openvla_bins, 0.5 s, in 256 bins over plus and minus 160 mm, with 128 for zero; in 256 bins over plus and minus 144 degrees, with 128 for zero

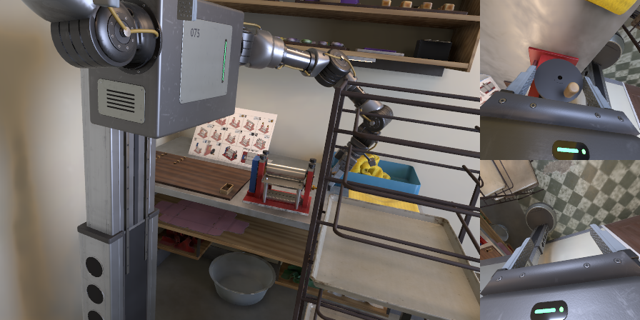R -84 -152 339, -10 94 32, -41 25 -88, 110. L 349 70 1340, -51 78 37, -25 28 -93, 89. Base. Camera 1423, 10 -94 -32

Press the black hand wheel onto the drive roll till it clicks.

128 128 128 128 128 128 255 121 157 150 129 127 131 184 128 128 128
